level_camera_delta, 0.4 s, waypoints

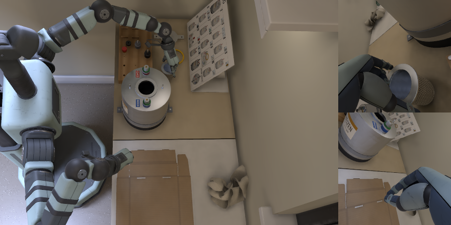R -60 1216 330, 0 100 0, 74 0 68, 0, tips 13 37 104, 14 46 105, 5 37 57, -8 35 50. L 128 1421 856, -1 100 0, -52 0 85, 60, tips 13 10 103, 13 -89 104, 5 -37 62, -8 -33 56. Base. Camera 2264, 8 91 40, 100 -9 0

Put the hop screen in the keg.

R500500499500500500501t500502499i500497499m500500500r500500500 L500501500500500500488t500490501i500504501m500500500r500500498 B500500500
